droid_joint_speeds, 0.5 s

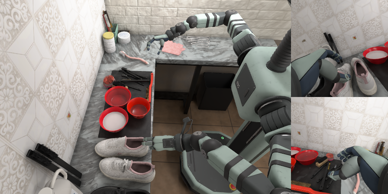R joints 127 94 49 109 23 -4 -48, 518 -363 965, 34 62 -71, 94 -26 23, 52, tips 12 7 105, 18 71 106, 3 72 105, -10 72 102. L joints 125 67 42 135 20 50 -29, 506 214 951, 46 -34 -82, -88 -31 -37, 51, tips 12 -8 104, 20 -71 105, 5 -72 105, -8 -34 55. Torso joints 687. Camera 513 568 1684, 4 -62 -78, -100 -6 0

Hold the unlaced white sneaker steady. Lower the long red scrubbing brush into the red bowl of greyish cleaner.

[-0.25, -0.18, -0.28, -0.33, -0.30, -0.21, -0.68, 0.35, 0.000, 0.000, 0.000, 0.000, 0.000, 0.000, 0.000, 0.000, 0.000, 0.000, 0.000, 0.000, -0.26, -0.95, 0.18, -0.20, 0.98, 0.42, 0.88, 0.36, 0.000, 0.000, 0.000, 0.000, 0.000, 0.000, 0.000, 0.000, 0.000, 0.000, 0.000, 0.000, 0.000]
